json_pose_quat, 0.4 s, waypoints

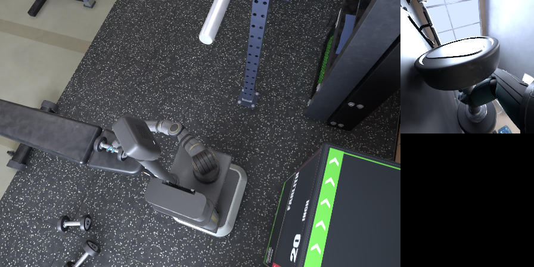R 13 608 504, -47 58 -66, -76 12 64, 4, tips 14 30 103, 22 41 103, 3 53 105. Camera -210 -201 2013, 30 20 -93, 34 -94 -10
{"arm": {"position": [0.013, 0.608, 0.504], "rotation": [0.029, 0.525, -0.746, -0.408], "gripper": 0.004, "thumb": [0.014, 0.030, 0.103], "index": [0.022, 0.041, 0.103], "middle": [0.003, 0.053, 0.105]}}

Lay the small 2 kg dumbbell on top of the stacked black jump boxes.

{"arm": {"position": [0.014, 0.602, 0.537], "rotation": [0.028, 0.526, -0.745, -0.409], "gripper": 0.000, "thumb": [0.017, 0.060, 0.088], "index": [0.016, 0.026, 0.095], "middle": [0.004, 0.042, 0.100]}}
